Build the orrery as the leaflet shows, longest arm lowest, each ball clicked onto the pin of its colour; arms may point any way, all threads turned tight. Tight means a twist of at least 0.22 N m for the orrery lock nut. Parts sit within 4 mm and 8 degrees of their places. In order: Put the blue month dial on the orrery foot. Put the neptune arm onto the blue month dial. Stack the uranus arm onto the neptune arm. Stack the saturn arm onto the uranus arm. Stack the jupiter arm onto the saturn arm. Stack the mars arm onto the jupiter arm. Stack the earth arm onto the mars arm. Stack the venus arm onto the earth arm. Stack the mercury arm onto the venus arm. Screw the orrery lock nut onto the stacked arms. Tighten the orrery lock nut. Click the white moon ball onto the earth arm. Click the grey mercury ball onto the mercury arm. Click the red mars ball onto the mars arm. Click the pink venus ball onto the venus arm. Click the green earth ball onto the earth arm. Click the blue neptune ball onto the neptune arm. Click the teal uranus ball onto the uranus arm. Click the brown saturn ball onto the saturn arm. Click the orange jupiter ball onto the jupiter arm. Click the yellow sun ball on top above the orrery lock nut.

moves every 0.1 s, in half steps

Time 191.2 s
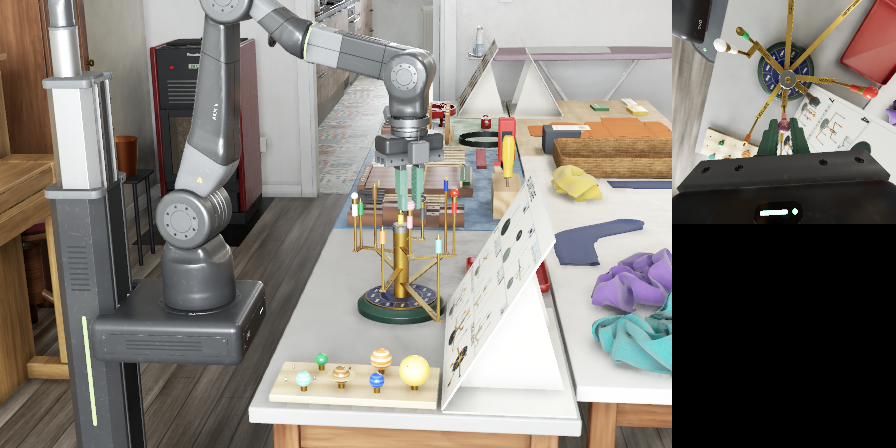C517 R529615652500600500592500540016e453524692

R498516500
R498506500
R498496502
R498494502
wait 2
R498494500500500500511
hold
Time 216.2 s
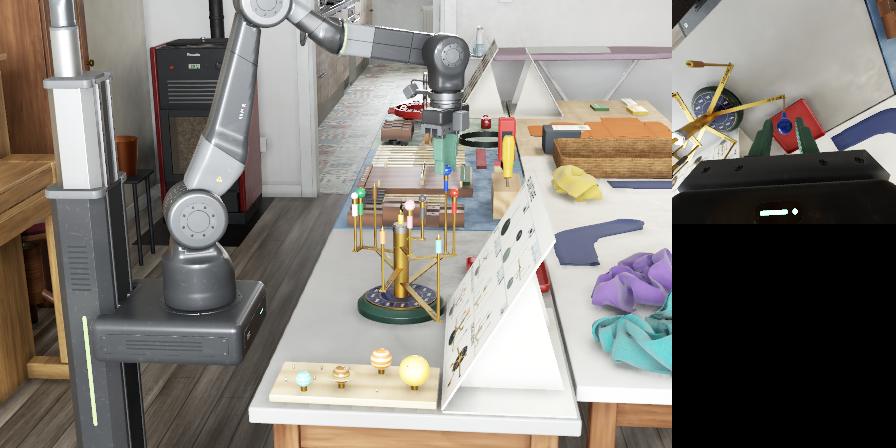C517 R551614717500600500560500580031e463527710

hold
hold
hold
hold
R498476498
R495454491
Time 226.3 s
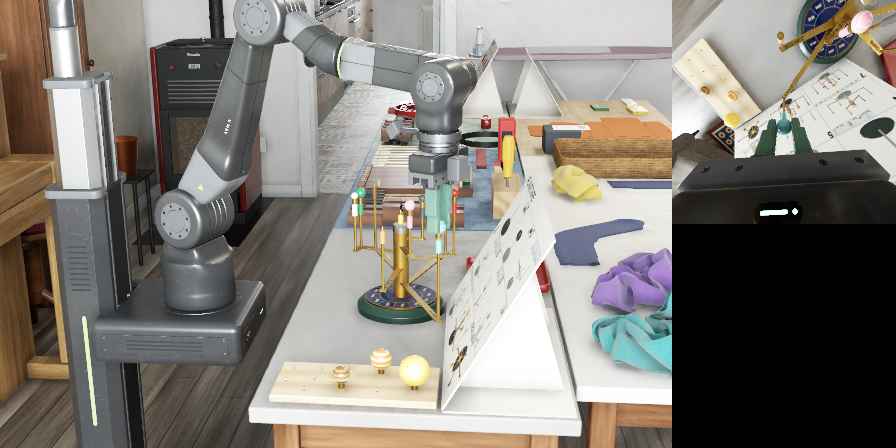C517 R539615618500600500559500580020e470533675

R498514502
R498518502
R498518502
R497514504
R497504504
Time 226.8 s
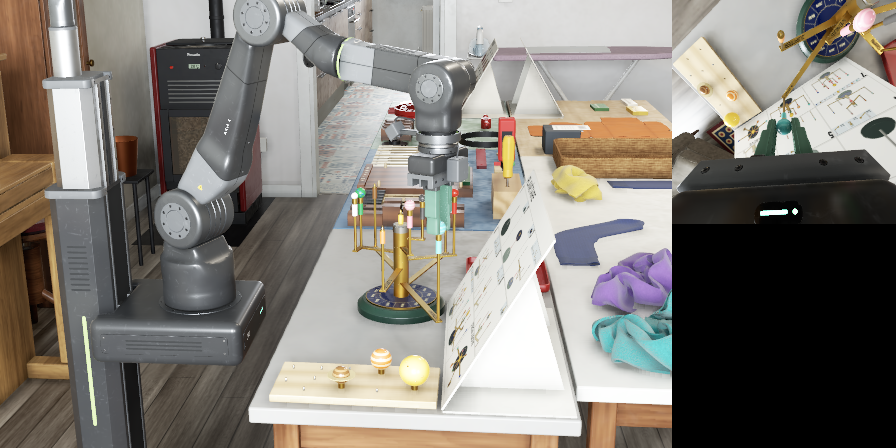C517 R539615618500600500559500580020e470533675

R497494504
R498492502
hold
hold
R498494502500500500511
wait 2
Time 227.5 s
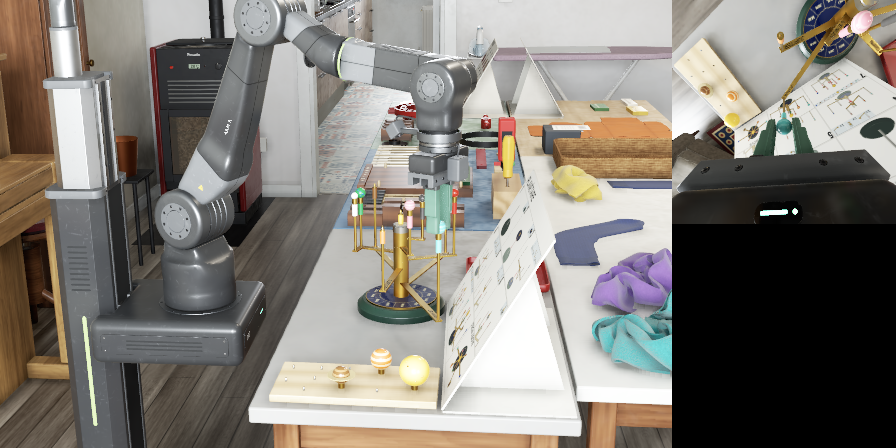C517 R539615618500600500559500580032e470533676

hold
hold
hold
hold
R498478502
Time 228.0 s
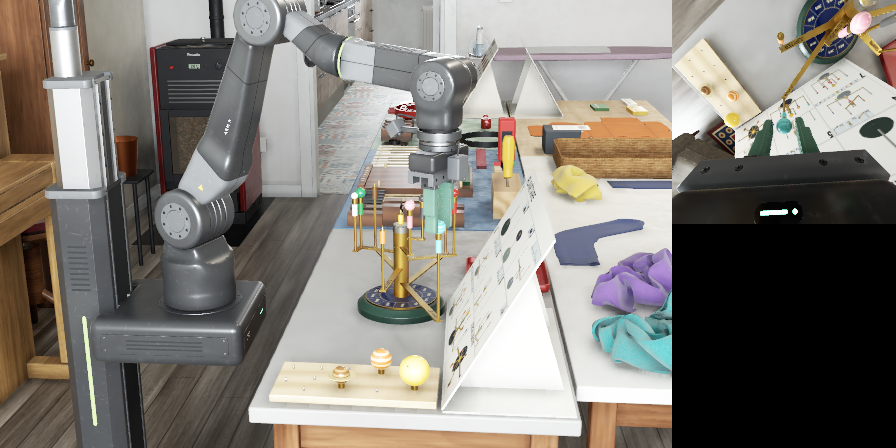C517 R539614618500600500559500580031e470533675

R494458497
R477454482
R459466463
R447502449
R442540446500500500507
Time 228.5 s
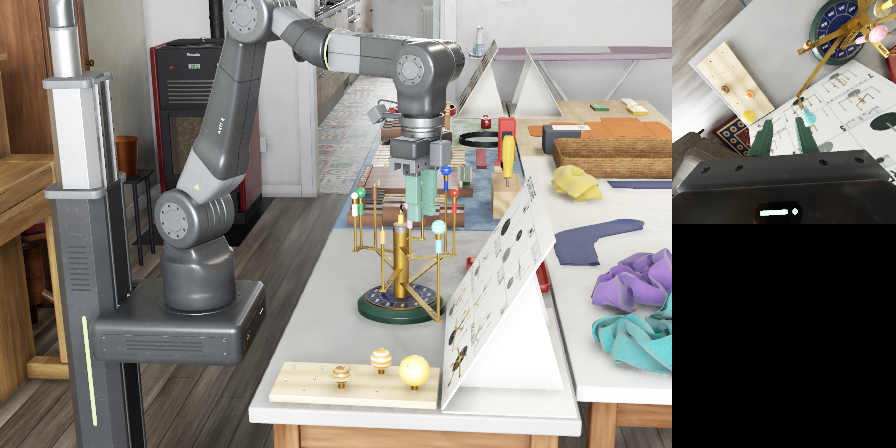C517 R530609609500600501560500580031e466531674

R440560446
R442562446498500500516
R444564446
R443564448500500500520
R443564448
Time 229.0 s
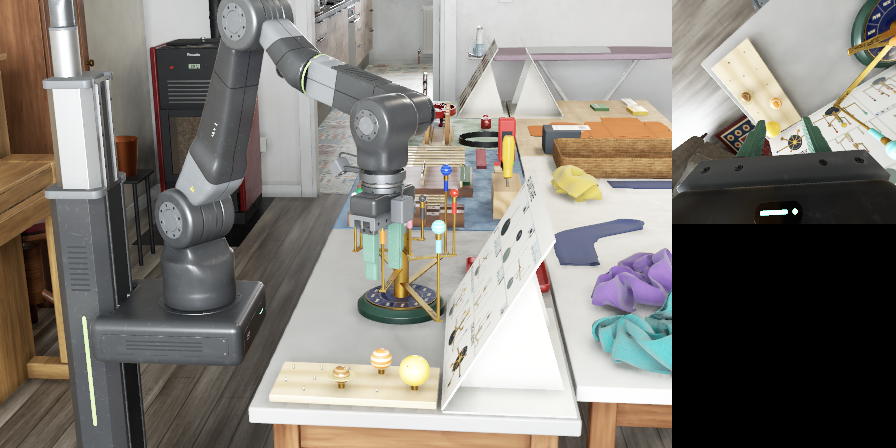C517 R514627594500600501559499580051e464533665

R444564446
R443566448
R447566451
R454568458
R461570465
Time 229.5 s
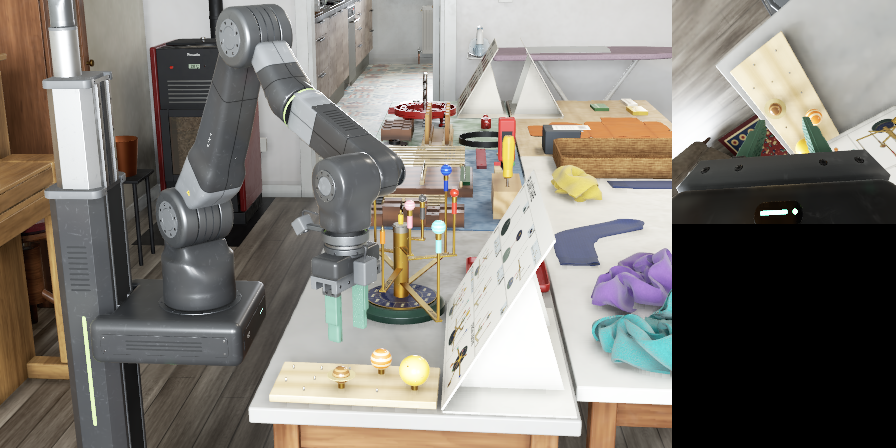C517 R500646580500600501559499580051e465539653

R477558480
R491540494
R498518502
hold
R500498502
hold
R500500502
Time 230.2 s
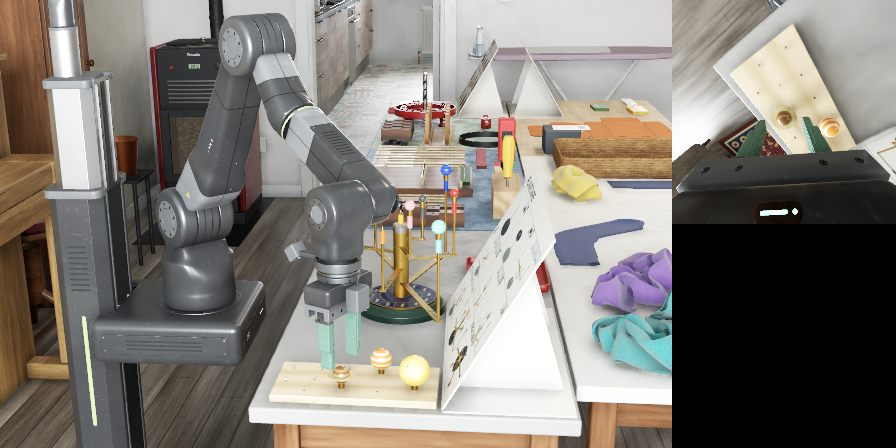C517 R499653579500600500559500580051e466542648

R500512502
R498526502
R498532502
R500530502
R500518502
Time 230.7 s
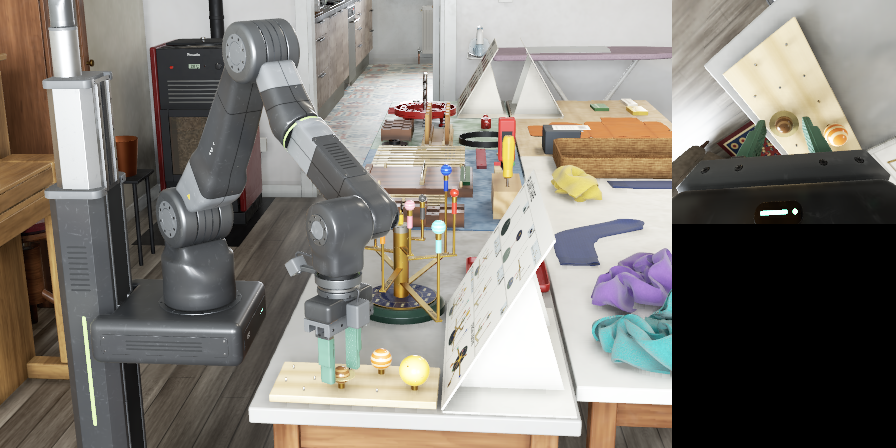C517 R499660579500600501559500580051e468545646

hold
hold
R498498502500500500460
R498498502500500500460
R500498502498500500460
hold
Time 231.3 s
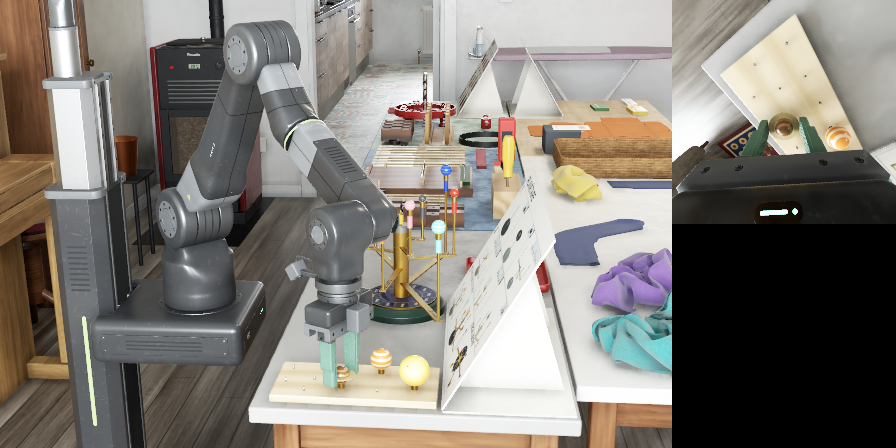C517 R499661578500600500559500580044e468545645

R500498502500500500490
R498498502500500500490
R498498502500500500490
hold
hold
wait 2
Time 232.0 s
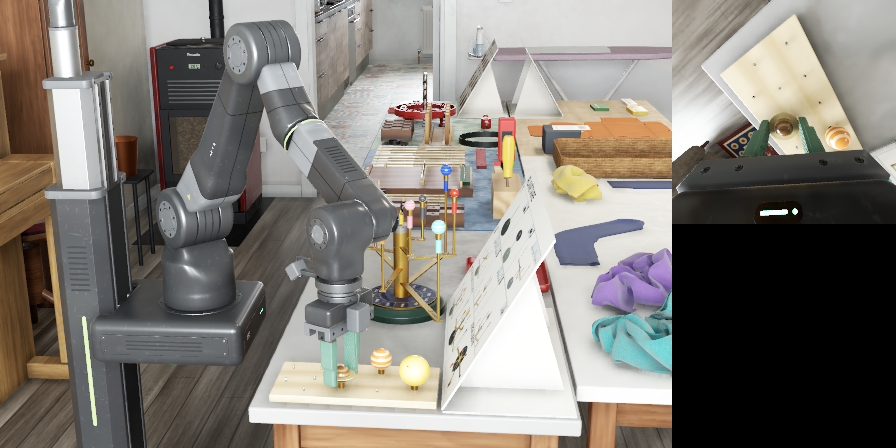C517 R499661579500600500559500580041e468545645

R500488502
R500478502
R498464502
R497450504
R500426512
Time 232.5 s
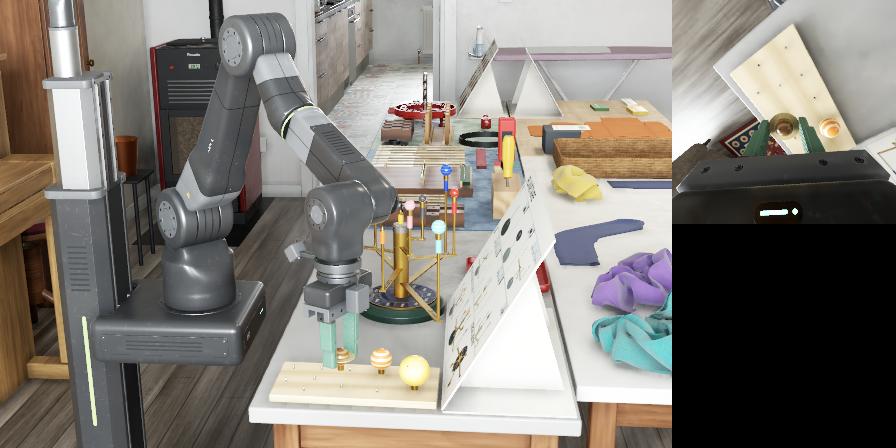C517 R499652579500600500559500580041e466542648

R502410523
R504406539
R505414556
R509424572
R511434583
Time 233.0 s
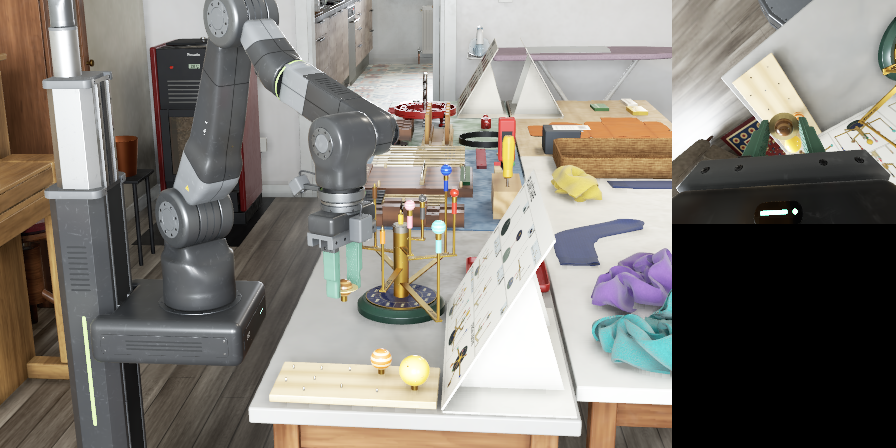C517 R501629593500600500559500580041e458532664

R512446589
R511456595
R512462599
R512468601
R512472601
